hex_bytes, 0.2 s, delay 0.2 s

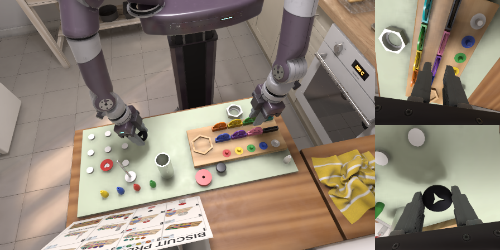R -208 699 393, 27 96 -4, 8 1 100, 45. L 189 638 413, -17 98 0, 27 4 -96, 22. Base. Camera 776, -5 85 53, 100 6 0

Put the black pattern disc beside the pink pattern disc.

5218628A280B5E88038D66847547FE9537334D8C46800800800
